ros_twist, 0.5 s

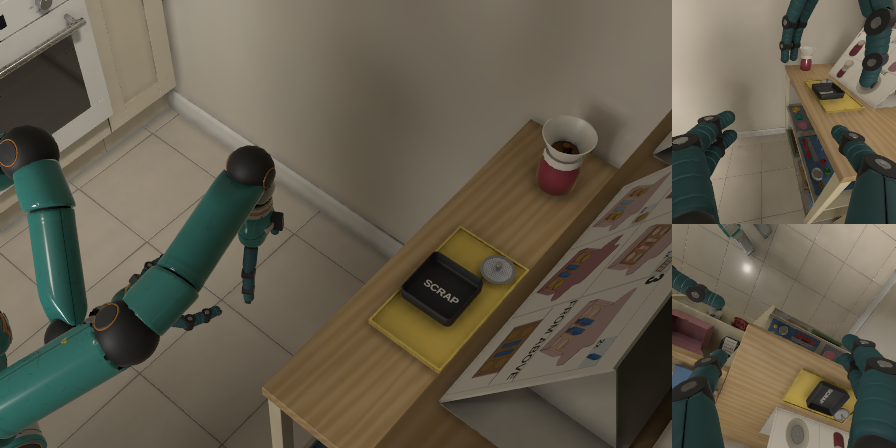R 613 -128 239, 0 0 -100, 58 82 0, 126, tips 0 -72 145, 12 71 147, -12 71 147. L 496 -105 196, 91 26 -32, 26 -96 -5, 106, tips 0 62 146, 12 -61 146, -12 -61 146. Base. Camera 340 -985 1516, 26 54 -80, 91 -42 2

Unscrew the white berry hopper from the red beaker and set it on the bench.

right_twist: {linear: {x: 0.017, y: 0.038, z: -0.026}, angular: {x: 0.00, y: 0.00, z: -0.14}}
right_gripper: {position: 0.126}
right_thumb: {thumb_x: 0.000, thumb_y: 0.000, thumb_z: 0.000}
right_index: {index_x: 0.000, index_y: 0.000, index_z: 0.000}
right_middle: {middle_x: 0.000, middle_y: 0.000, middle_z: 0.000}
left_twist: {linear: {x: 0.051, y: -0.064, z: -0.012}, angular: {x: 0.07, y: -0.47, z: 0.08}}
left_gripper: {position: 0.107}
left_thumb: {thumb_x: 0.000, thumb_y: 0.000, thumb_z: 0.000}
left_index: {index_x: 0.000, index_y: 0.000, index_z: 0.000}
left_middle: {middle_x: 0.000, middle_y: 0.000, middle_z: 0.000}
cmd_vel: {linear: {x: 0.000, y: 0.000}, angular: {z: 0.000}}
